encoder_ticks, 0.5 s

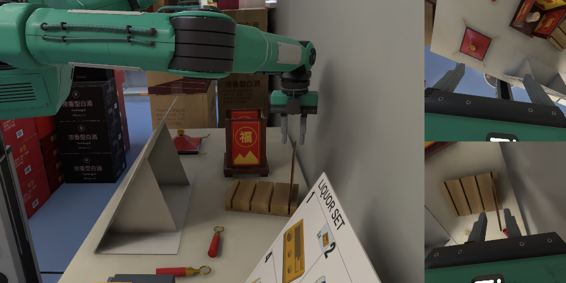R joints 87 31 -98 77 -91 80 -17, 695 -191 191, 0 0 -100, 89 -45 0, 32. L joints 103 50 -87 115 103 -98 66, 508 215 398, 0 0 -100, 0 -100 0, 110. Torso joints 748. Base. Camera 321 -1038 528, 18 92 -35, 98 -20 -4
3036,2402,935,2923,1014,2960,1856,32,3221,2612,1059,3352,3222,932,2801,110,748,0,0,2048

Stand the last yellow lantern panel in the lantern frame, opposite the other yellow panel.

2995,2391,924,2901,991,2920,1851,32,3221,2612,1059,3352,3222,932,2801,110,748,0,0,2048
